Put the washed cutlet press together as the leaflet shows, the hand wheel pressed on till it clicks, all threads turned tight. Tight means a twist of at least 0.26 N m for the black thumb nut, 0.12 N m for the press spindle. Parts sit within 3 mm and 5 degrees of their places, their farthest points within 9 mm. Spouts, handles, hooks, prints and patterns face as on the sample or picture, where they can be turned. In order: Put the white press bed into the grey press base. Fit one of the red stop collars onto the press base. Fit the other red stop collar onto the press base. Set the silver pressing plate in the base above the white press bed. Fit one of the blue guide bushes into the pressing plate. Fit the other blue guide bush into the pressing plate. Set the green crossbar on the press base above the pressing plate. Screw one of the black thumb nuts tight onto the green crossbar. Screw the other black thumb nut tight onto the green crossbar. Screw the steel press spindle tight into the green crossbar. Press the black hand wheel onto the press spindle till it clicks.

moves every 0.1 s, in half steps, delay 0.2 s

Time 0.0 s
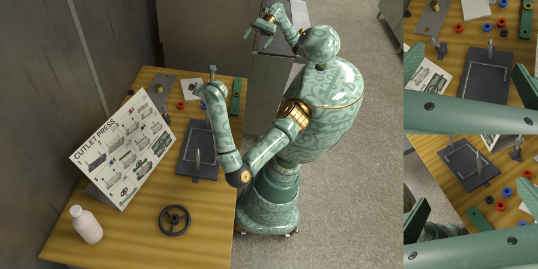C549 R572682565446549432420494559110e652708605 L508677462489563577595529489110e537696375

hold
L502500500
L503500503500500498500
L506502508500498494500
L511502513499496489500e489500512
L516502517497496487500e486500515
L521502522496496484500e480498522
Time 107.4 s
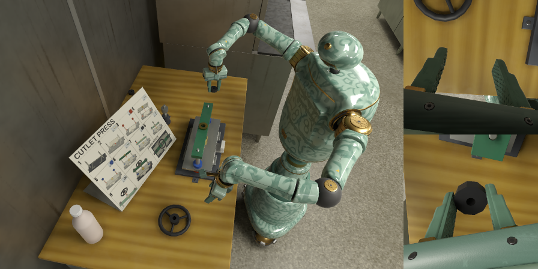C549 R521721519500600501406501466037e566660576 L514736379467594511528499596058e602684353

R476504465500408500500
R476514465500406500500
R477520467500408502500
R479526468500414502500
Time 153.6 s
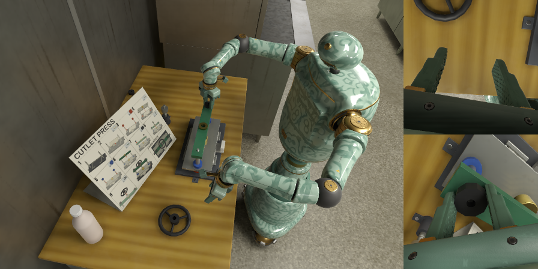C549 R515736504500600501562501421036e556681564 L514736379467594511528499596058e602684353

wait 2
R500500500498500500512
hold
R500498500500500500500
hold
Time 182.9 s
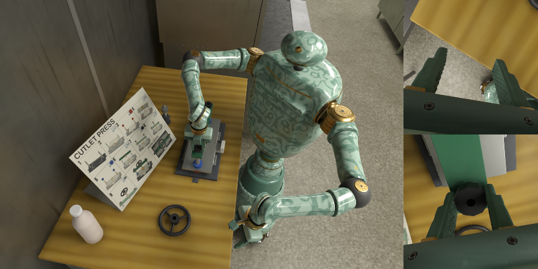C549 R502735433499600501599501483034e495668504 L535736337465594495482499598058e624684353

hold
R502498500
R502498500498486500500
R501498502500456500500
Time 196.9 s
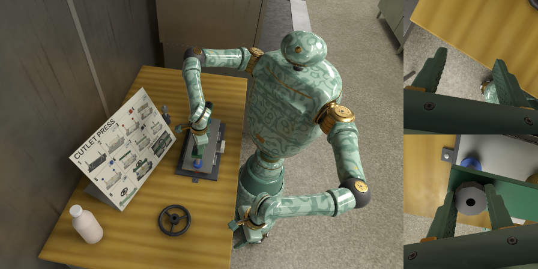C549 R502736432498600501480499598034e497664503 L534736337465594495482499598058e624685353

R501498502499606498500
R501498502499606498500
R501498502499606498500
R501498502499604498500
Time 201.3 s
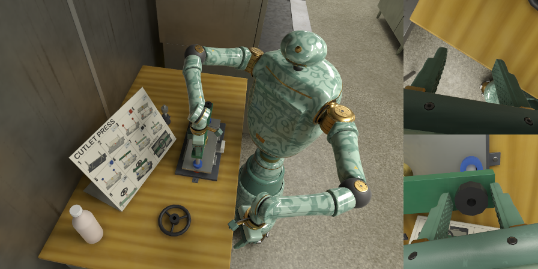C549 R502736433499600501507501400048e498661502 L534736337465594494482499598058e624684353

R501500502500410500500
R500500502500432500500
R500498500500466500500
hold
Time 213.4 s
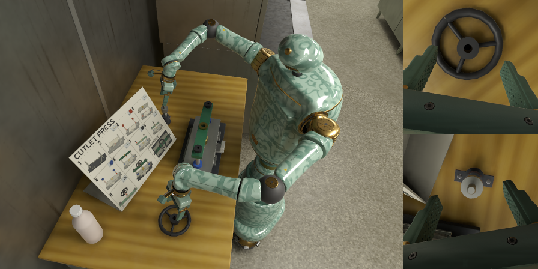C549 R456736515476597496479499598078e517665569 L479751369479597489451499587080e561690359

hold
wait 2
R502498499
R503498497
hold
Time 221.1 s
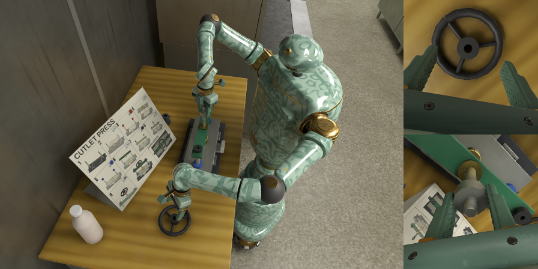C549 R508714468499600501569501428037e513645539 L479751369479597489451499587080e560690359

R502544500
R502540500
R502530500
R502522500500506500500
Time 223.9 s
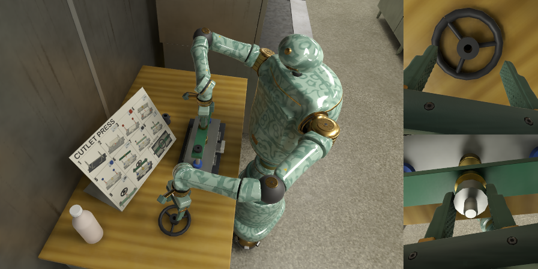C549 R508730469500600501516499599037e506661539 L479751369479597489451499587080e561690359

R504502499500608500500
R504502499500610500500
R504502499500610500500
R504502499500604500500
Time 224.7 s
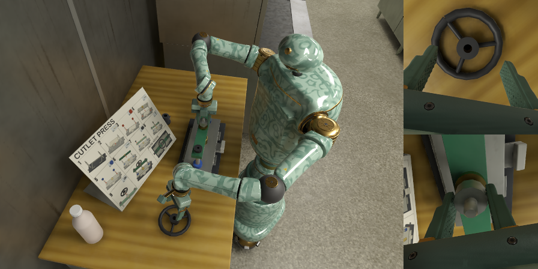C549 R508730468499600501599501485037e505667540 L479751369479597489451499587080e560690359

R502502500
hold
hold
R502502500500500500513
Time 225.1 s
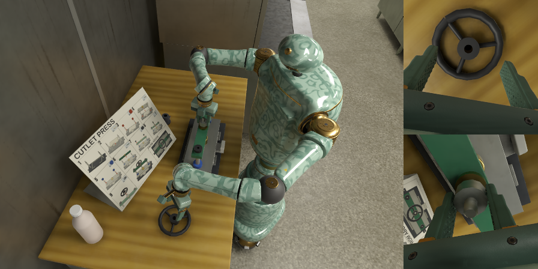C549 R508730468499600501592502460037e503685540 L479751369479597489451499587080e561690359

R502500500500494500500
R502500499498466500500
R502498500498434500500
R502498500500412500500
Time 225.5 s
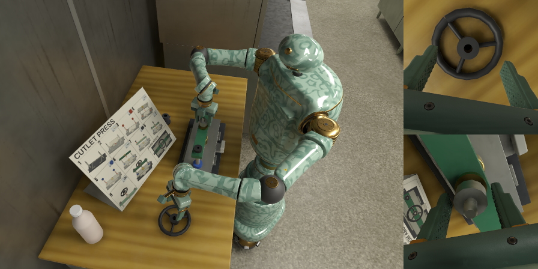C549 R509731468499600501592501462050e503685540 L479751369479597489451499587080e561690359

R502496500500400500500
R502498500500394500500
R500500502500394500500
R500498502500394500500
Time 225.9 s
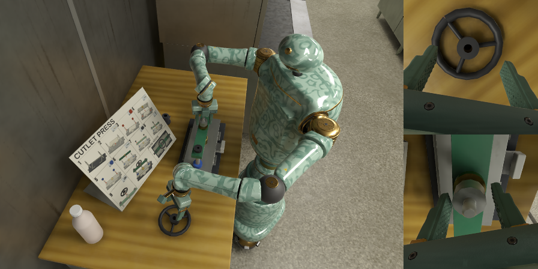C549 R509731468499600500599501511050e503681540 L479751369479597489451499587080e561690359

R502498500500392500500
R502498500500392502500
R502500500500394502500
R502500500500392500500
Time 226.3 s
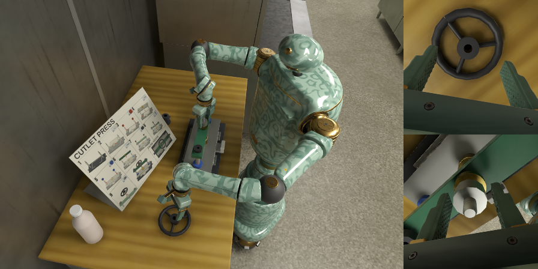C549 R509731468500600501554499584050e504676540 L479751369479597489451499587080e561690359

R500498500500392500500
R500498500500394500500
R502500500500394500500
R500498500500394500500
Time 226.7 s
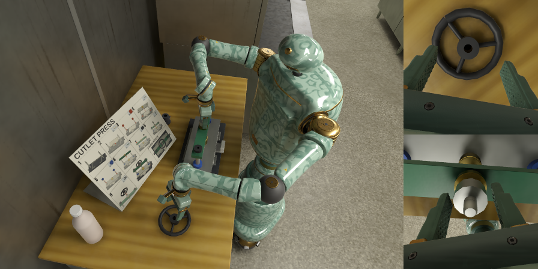C549 R509731468500600501477499597050e504671540 L479751369479597489451499587080e561690359

R500498500500392500500
R502498500500392500500
R502500500500392500500
R502500500500392500500
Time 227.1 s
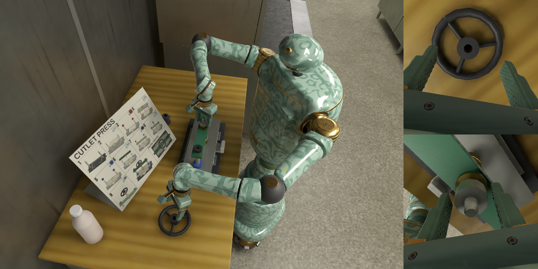C549 R508730468500600502415499553050e505667540 L479751369479597489451499587080e561690359

R500498500500394500500
R500498500500394500500
R500500500500394500500
R502500500500394500500
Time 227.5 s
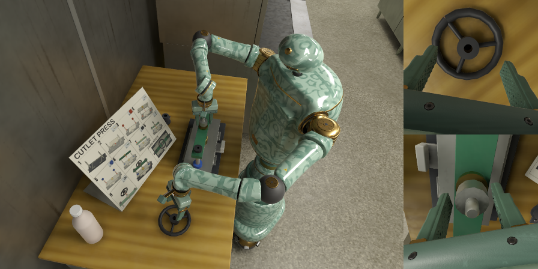C549 R509730468499600502403500476050e506664539 L479751369479597489451499587080e561690359

R502498500500394500500
R500498500500392500500
R500498500500392500500
R502500500500394500500
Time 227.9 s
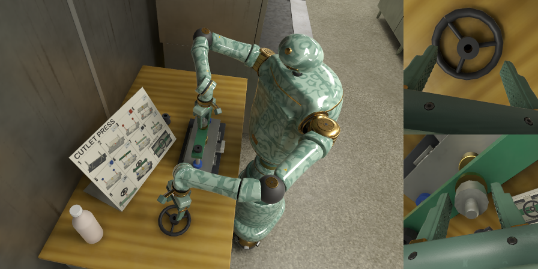C549 R508731468499600501449501414050e506661539 L479751369479597489451499587080e561690359

R502500500500394500500
R502498500500404500500
R500498500500420500500
R500500500500452500500
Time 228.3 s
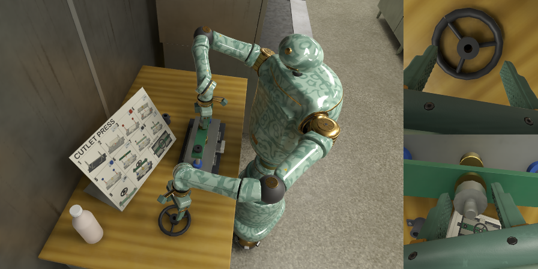C549 R508731468499600501525501403050e507659539 L479751369479597489451499587080e561690359

hold
hold
R502498500500500500460
R502498500500500500460
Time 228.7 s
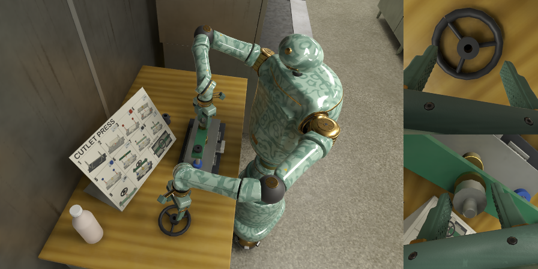C549 R508731468499600501560501420050e507658538 L479751369479597489451499587080e561690359

R502498499500500500462
hold
R502498499500506500500
R502500499500534500500
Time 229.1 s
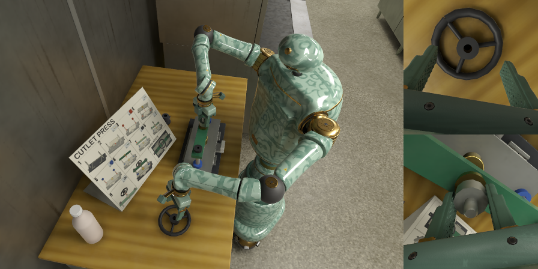C549 R508731469499600501560501420037e507657538 L479751369479597489451499587080e561690359

R502500499500564500500
R502500499500586500500
R502500500500600500500
R502500500500606500500
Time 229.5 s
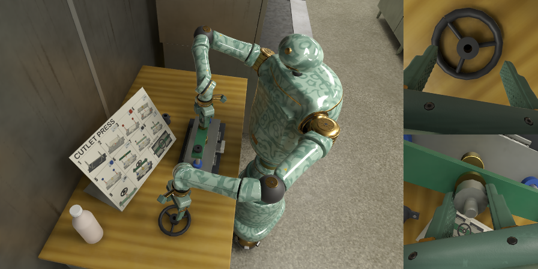C549 R508731469499600501532501405037e507658538 L479751369479597489451499587080e561690359

R502500500500606500500
R502500500500606500500
R502500500500608500500
R502500500500606500500
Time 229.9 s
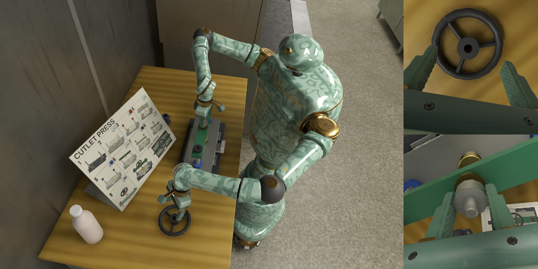C549 R508731469499600501457501410037e507660539 L479751369479597489451499587080e561690359

R502500500500606500500
R502500500500606500500
R502500500500606500500
R502500500500608500500
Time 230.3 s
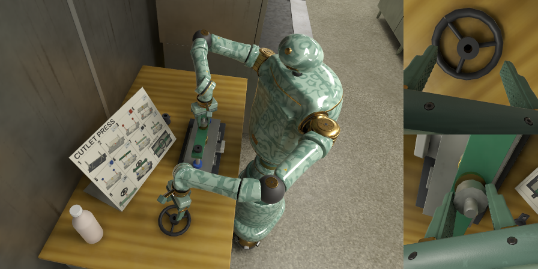C549 R508731468499600502406500467037e506663539 L479751369479597489451499587080e561690359

R504500501500606500500
R504500501500604500500
R504500501500606500500
R504500501500606500500
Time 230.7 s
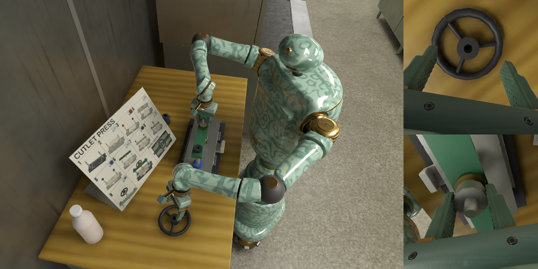C549 R508731468499600502406499535037e505667540 L479751369479597489451499587080e561690359

R504500501500606500500
R504500501500604500500
R504500501500606500500
R504500501500606500500
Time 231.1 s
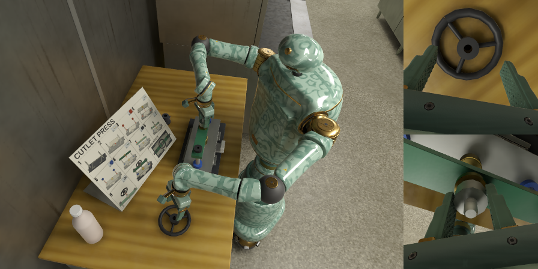C549 R508731468500600501467499594037e504671540 L479751369479597489451499587080e561690359

R504500501500606500500
R504500501500604500500
R504500501500606500500
R504500501500606500500
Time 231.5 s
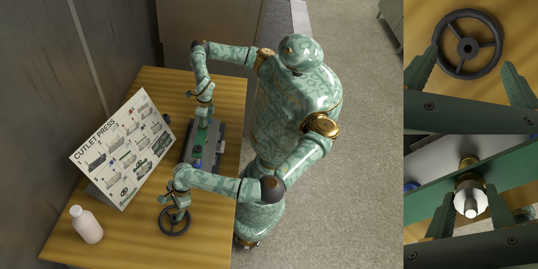C549 R508732468500600501543499590037e504675541 L479751369479597489451499587080e561690359

R504500501500608500500
R504500501500606500500
R502500500500602500500
R502500500500596500500
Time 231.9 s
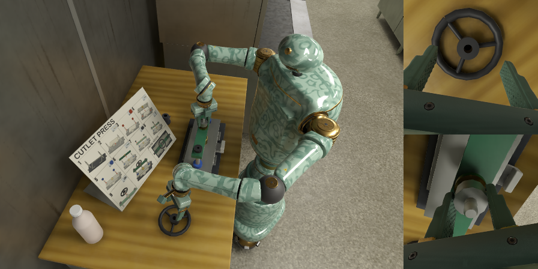C549 R508732468500600501591500542037e504681541 L479751369479597489451499587080e561690359

R502500500500580500500
R502500500500546500500
R502500500500516500500
hold
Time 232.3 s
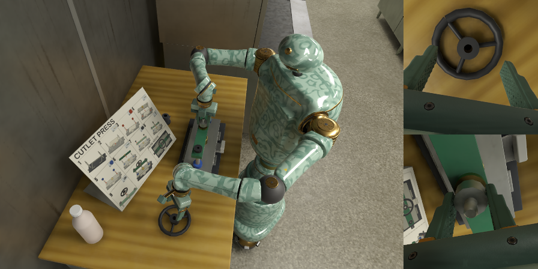C549 R508732468499600500595501470037e503686540 L479751369479597489451499587080e561690359

hold
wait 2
R502500500500500500513
hold
hold
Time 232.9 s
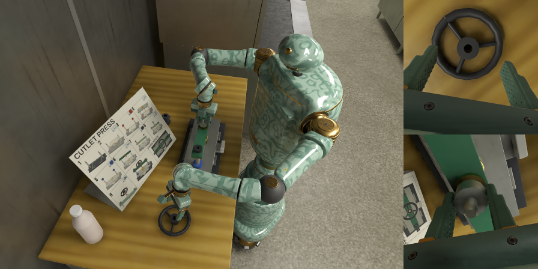C549 R508732468499600500594501467037e503686540 L479751369479597489451499587080e561690359

R502498500
R502498500500482500500
R502498500500450500500
R500498500500422502500
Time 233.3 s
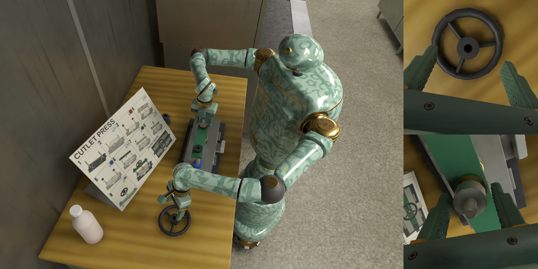C549 R509732468499600500595501468050e503686540 L479751369479597489451499587080e561690359

R500498500500404500500
R502500500500396500500
R502500500500392500500
R502498500500392500500
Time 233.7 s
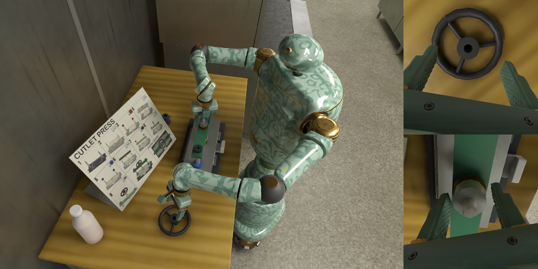C549 R509732468499600501598501518050e503682540 L479751369479597489451499587080e561690359

R500498500500392500500
R500498500500392500500
R502500500500392500500
R502498500498392500500
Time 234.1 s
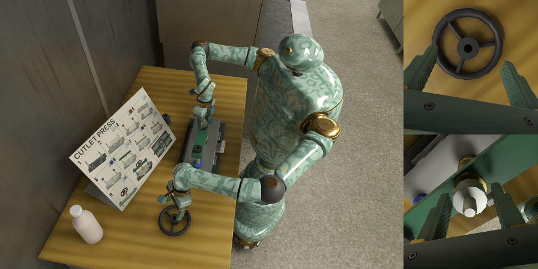C549 R509732468500600501548499588050e504677540 L479751369479597489451499587080e561690359

R500498500498392500500
R500500502500392500500
R502500500500394502500
R502498500500394502500
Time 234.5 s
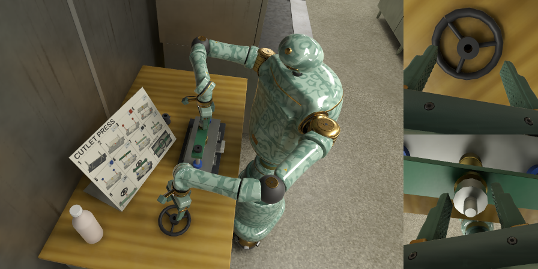C549 R509732468500600501470499595050e504672540 L479751369479597489451499587080e561690359

R502498500500392500500
R500498500500394500500
R500498500500392500500
R500500500500394500500
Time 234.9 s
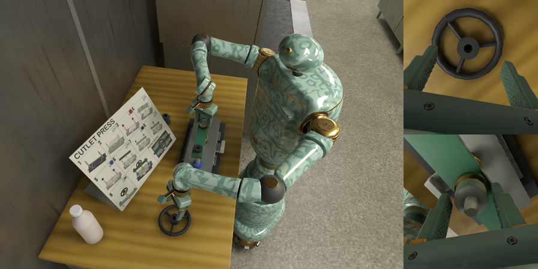C549 R509732469500600501411499546050e505668540 L479751369479597489451499587080e561690359

R502500500500394500500
R500500500500394500500
R500498500500392500500
R500498500500392500500
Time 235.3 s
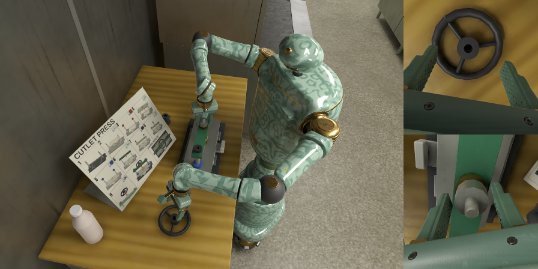C549 R508732469499600502402500479050e506665539 L479751369479597489451499587080e561690359

R502498500500392500500
R502498500500394500500
R502500500500392500500
R502500500500394500500
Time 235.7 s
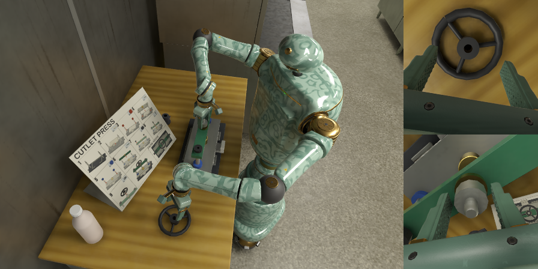C549 R508732469499600501456501410050e506662539 L479751369479597489451499587080e561690359

R500500500500392500500
R500498500500398500500
R502498499500410500500
R502498500500436500500
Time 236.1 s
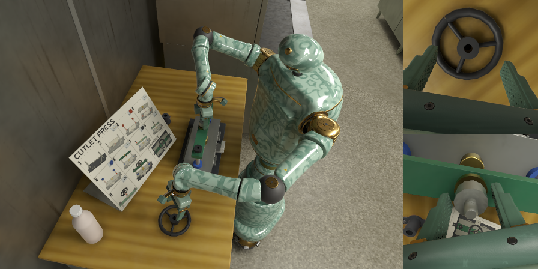C549 R508732469499600501524501403050e507659538 L479751369479597489451499587080e561690359

R500500500500470500500
R500500500500492500500
hold
R502498500500500500460
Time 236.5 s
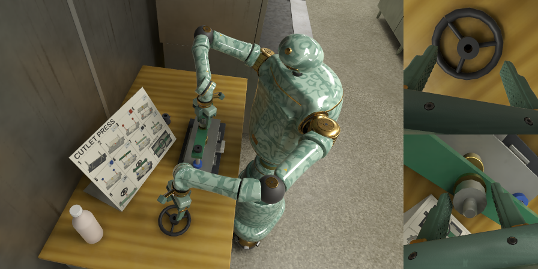C549 R508732468499600501565501424050e507658538 L479751369479597489451499587080e561690359

R502498500500502500460
R504498499500500500462
hold
R502498499500518500500
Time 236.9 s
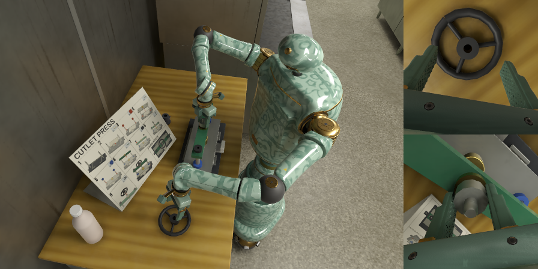C549 R508732469499600501565502424037e507658538 L479751369479597489451499587080e561690359

R502500499500550500500
R502500500500578500500
R502500500500598500500
R502500500500606500500
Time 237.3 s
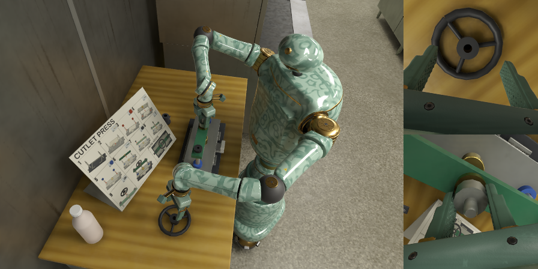C549 R508732469499600501546501411037e507658538 L479751369479597489451499587080e561690359

R502500500500608500500
R502500500500608500500
R502500500500608500500
R502500500500606500500
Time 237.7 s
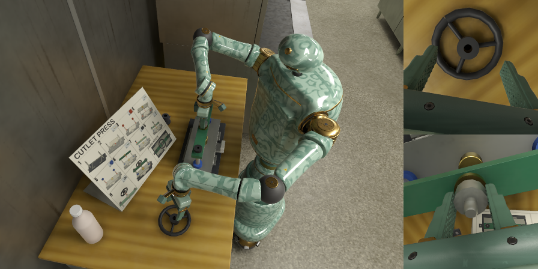C549 R508732469499600501471501404037e506661539 L479751369479597489451499587080e561690359

R502500500500608500500
R502500500500608500500
R502500500500608500500
R502500500500608500500
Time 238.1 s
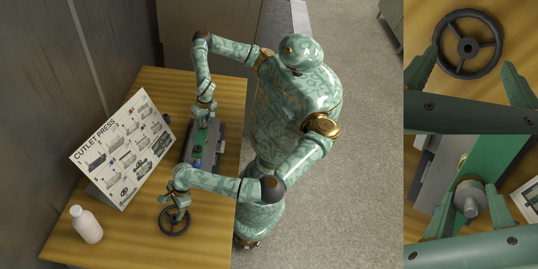C549 R508732469499600502412500453037e506664539 L479751369479597489451499587080e561690359

R504500501500608500500
R504500501500606500500
R504500501500606500500
R504500501500606500500
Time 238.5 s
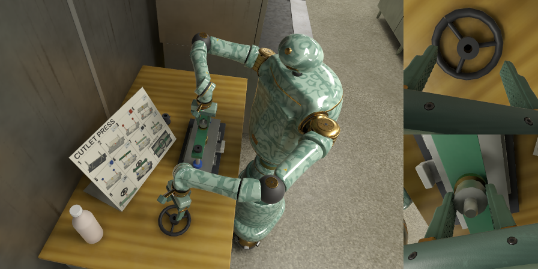C549 R508732468499600502402499521037e505667540 L479751369479597489451499587080e561690359

R504500501500606500500
R504500501500606500500
R504500501500608500500
R504500501500608500500
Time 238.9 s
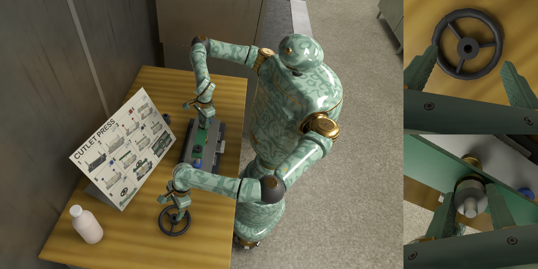C549 R508733468500600501455499589037e504671540 L479751369479597489451499587080e561690359

R504500501500606500500
R504500501500606500500e499514504
R504500501500608500500
R504500501500608500500
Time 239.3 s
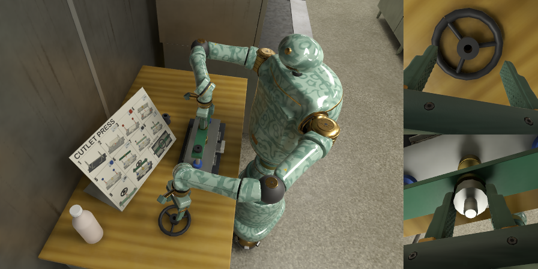C549 R508733468500600501532499595037e504676540 L479751369479597489451499587080e561690359

R504500501500606500500
R504500501500606500500
R504500501500608500500
R502500500500602500500
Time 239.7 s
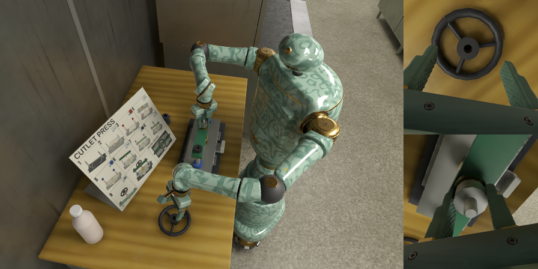C549 R508733468499600501590500544037e504680541 L479751369479597489451499587080e561690359

R502500500500592500500
R502500500500566500500
R502500500500530500500
hold
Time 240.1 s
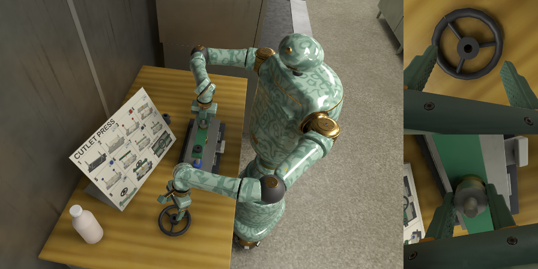C549 R508733468499600501598501481037e504685540 L479751369479597489451499587080e561690359

hold
R502498500500500500513
hold
hold
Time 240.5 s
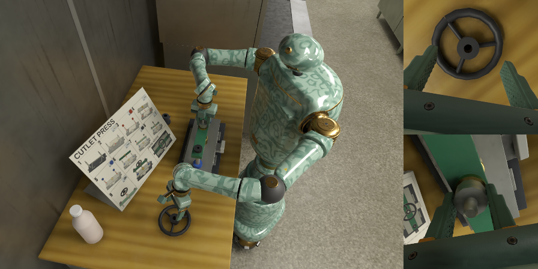C549 R508733468499600501595501468037e504686540 L479751369479597489451499587080e561690359

R502500500
R502500500500494500500
R502500500500466500500
R500498500500434500500
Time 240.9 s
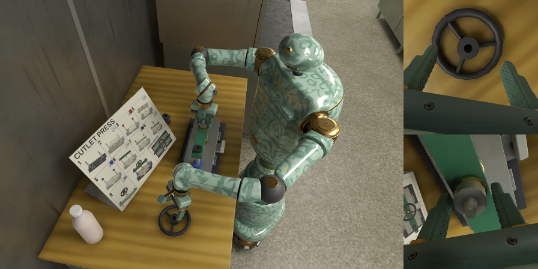C549 R509733468499600501595501468050e504686540 L479751369479597489451499587080e561690359

R502498500500412500500
R502498500500400502500
R502500500500394500500
R500500500500392500500
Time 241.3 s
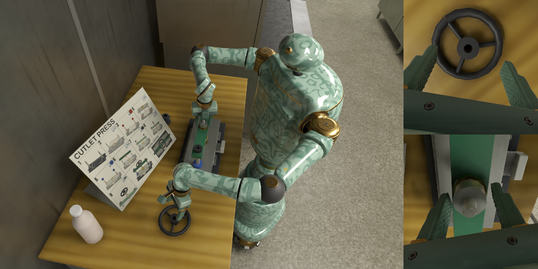C549 R509733468499600501600501510050e504683540 L479751369479597489451499587080e561690359

R500498500500394500500
R501498502500392500500
R502498500500392500500
R502500500500392500500
